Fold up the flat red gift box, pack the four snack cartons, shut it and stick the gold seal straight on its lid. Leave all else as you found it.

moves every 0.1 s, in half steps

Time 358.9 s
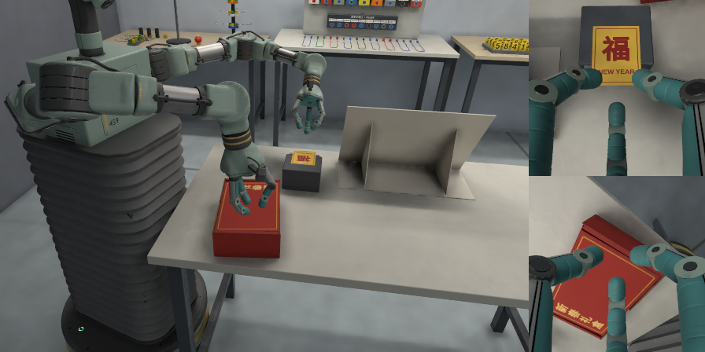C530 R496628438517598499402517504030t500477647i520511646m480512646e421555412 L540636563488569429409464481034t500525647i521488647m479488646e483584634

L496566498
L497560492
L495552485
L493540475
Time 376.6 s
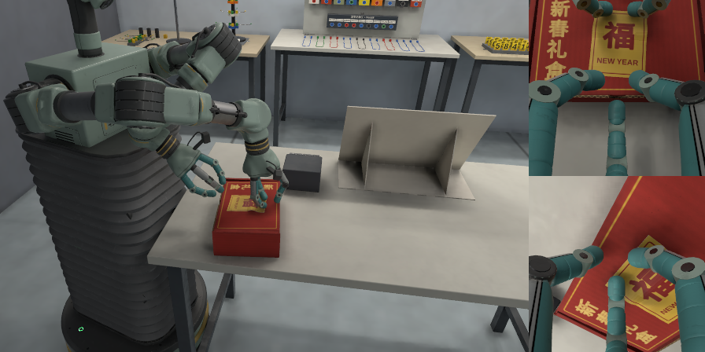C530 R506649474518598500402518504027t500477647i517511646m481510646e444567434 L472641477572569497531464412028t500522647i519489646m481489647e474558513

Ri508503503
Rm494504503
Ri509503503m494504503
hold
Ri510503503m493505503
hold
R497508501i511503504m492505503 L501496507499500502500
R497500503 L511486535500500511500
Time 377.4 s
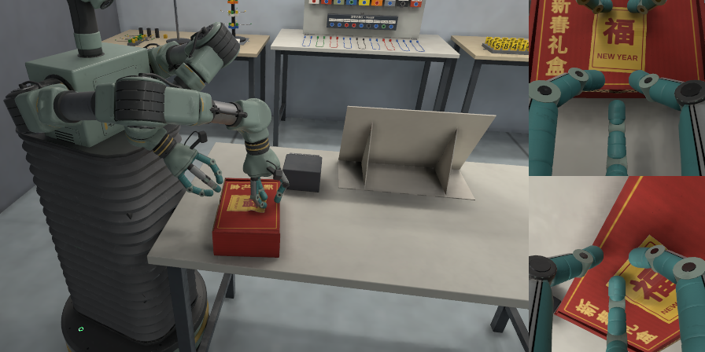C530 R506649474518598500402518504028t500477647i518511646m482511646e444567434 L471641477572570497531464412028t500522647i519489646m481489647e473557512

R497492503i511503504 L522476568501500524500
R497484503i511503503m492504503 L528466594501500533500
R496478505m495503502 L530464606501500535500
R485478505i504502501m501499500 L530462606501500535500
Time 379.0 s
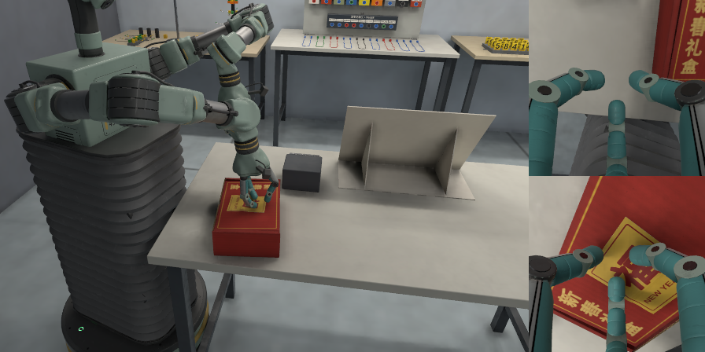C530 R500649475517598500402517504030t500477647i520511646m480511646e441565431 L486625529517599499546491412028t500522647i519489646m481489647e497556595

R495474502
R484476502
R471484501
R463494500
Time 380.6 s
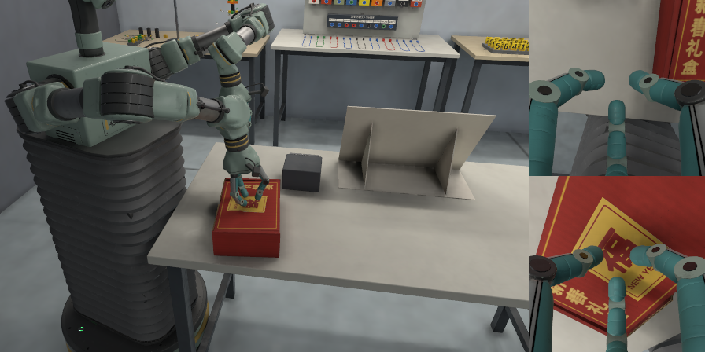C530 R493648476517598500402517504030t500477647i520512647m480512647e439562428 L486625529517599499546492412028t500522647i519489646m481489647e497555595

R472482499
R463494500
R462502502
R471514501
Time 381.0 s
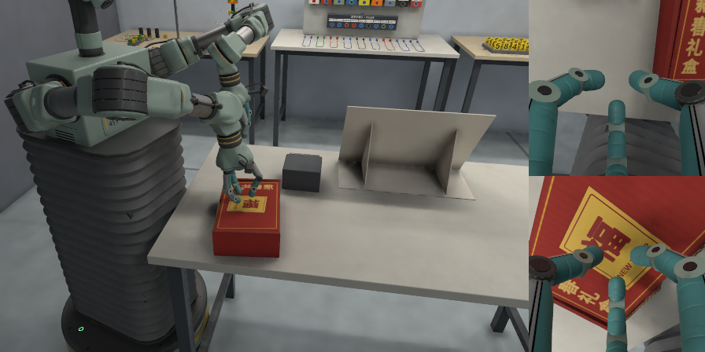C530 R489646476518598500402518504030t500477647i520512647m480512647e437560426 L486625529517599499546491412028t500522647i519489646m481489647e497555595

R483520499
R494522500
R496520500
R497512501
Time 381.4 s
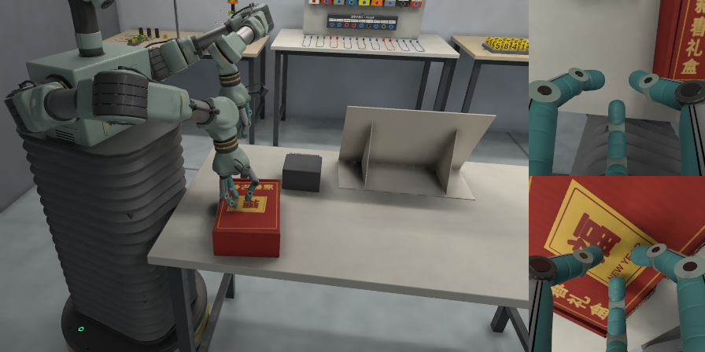C530 R487649476517598500402517504030t500477647i520512647m480512647e437562426 L486625529517599499546491412028t500522647i519489646m481489647e497555595

hold
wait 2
Rm499501500
hold
hold
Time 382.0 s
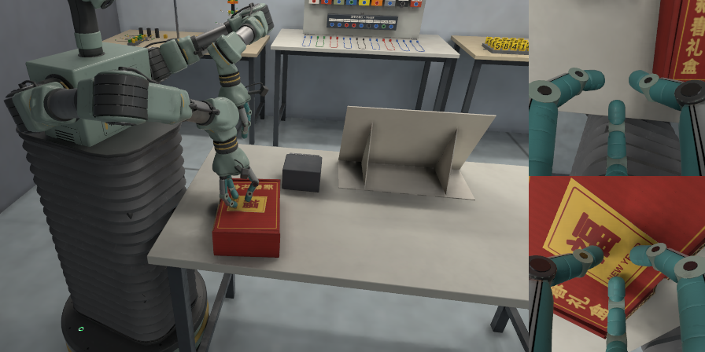C530 R487650476517598500402517504030t500477647i520511646m480511646e437562426 L486625529517599499546491412028t500522647i519489646m481489647e497555595

Ri500501501 L497498497
Rm499501501
hold
L498498499
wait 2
R498496499t500491500i509506501m491506501 Lt500508500i507496501m493496500
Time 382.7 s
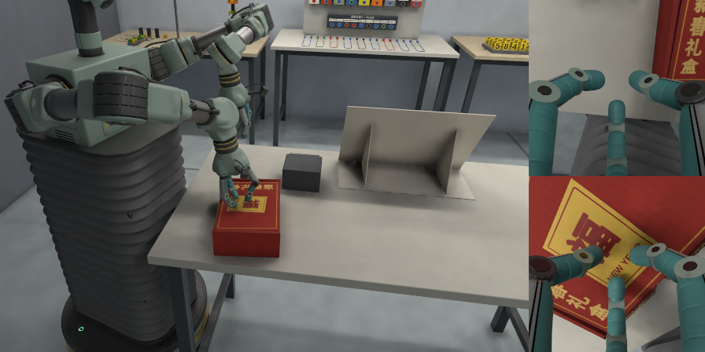C530 R487650476517598500402517504030t500477647i520511646m480511646e437562426 L486625529517599499546491412028t500522647i519489646m481489647e497555595

R498488499t500483500i519512501m481512501 Lt500517500i514492501m486492500
R498478499t500482500i524515500m476515500 Lt500520499i517490500m483490499
R496468498t500488500i522514499m480512499 Lt500514500
R496460498i506503499m494503499
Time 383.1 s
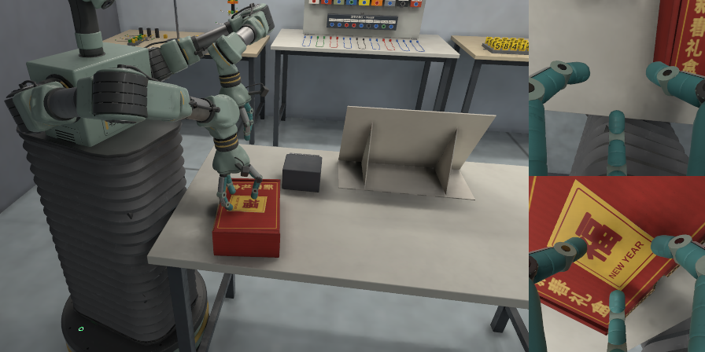C530 R487647476517598500402517504074t500459647i540524647m460524647e437561426 L486625529517599499546491412064t500541646i534481647m466480647e497555595

R496456494t500498500i498498500m503498500 Lt500502500m497498500
R489452465i494496500
R481446427i496497500
R472442400
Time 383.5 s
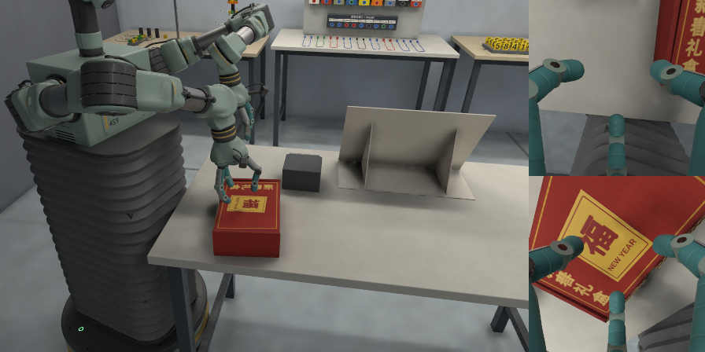C530 R486640472517598500402517503072t500457647i538522646m462522647e432556422 L486625529517599499546491412070t500543647i537479646m463478647e497555595

R469442387i499499500m501499500
R467442387e419470440
R469442387
R473440389
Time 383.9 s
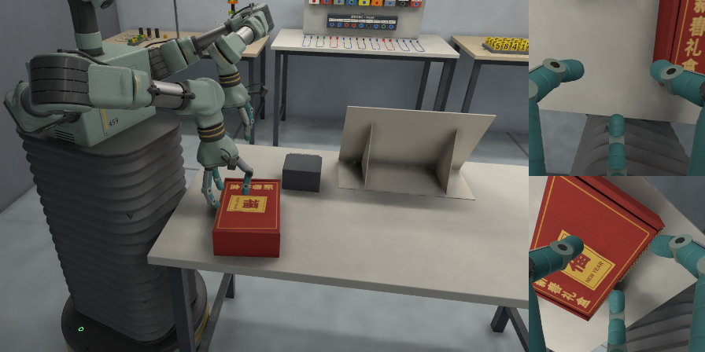C530 R481630453518598500402518503070t500457647i538522646m463522647e417551411 L486625529517599499546491412070t500543647i537479646m463478647e497555595

R473440389
R471440388
R470444394
R479460426
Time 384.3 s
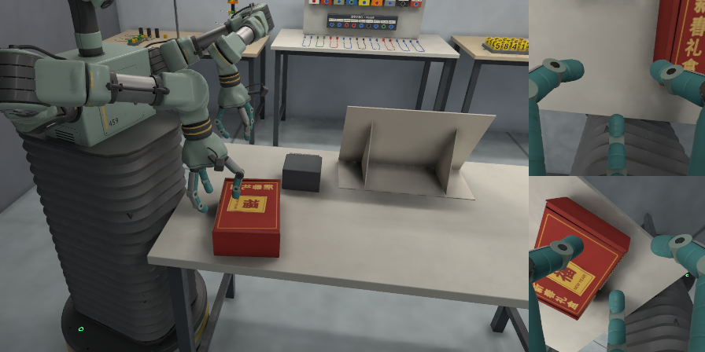C530 R476621434518598500402518504070t500457647i538522646m463522647e403548404 L486625529517599499546491412070t500543647i537479646m463478647e497555595

R488478462
hold
hold
hold
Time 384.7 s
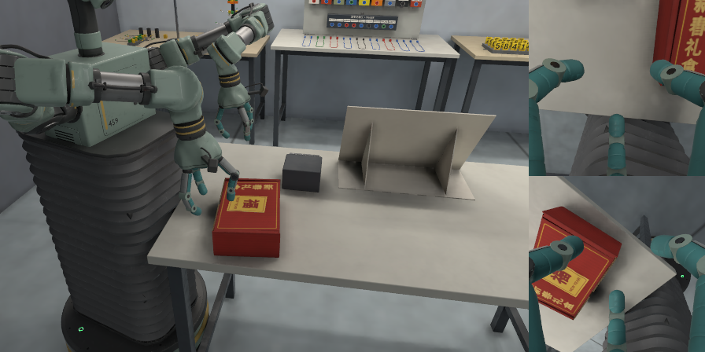C530 R475618429518598500402518504070t500457647i538522646m463522647e400548402 L486625529517599499546491412070t500543647i537479646m463478647e497555595

hold
hold
hold
hold
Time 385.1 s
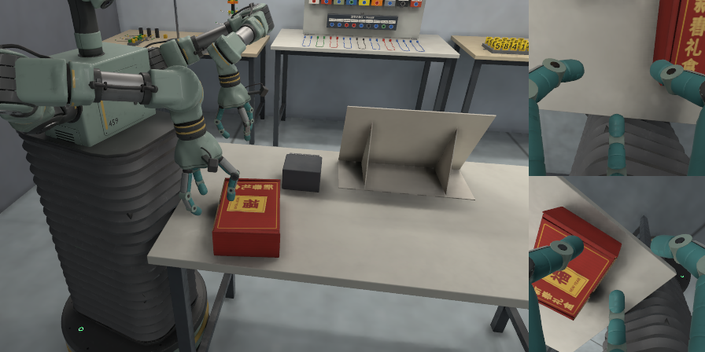C530 R475618429517598500402517504070t500457647i538522646m463522647e400548402 L486625529517599499546491412070t500543647i537479646m463478647e497555595

hold
L497498501
hold
hold
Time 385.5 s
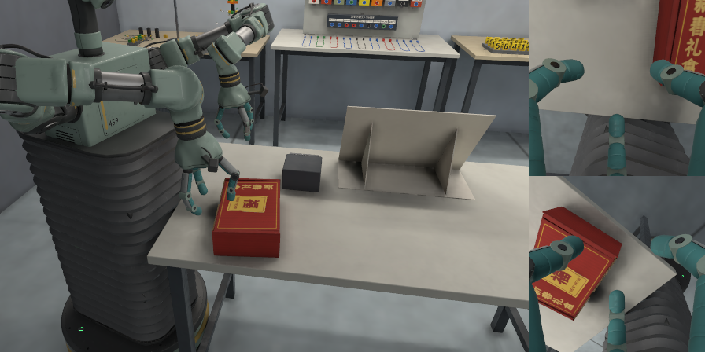C530 R475618429517598500402517504070t500457647i538522646m463522647e400548402 L486625529517599499546491412070t500543647i537479646m463478647e497555595

done
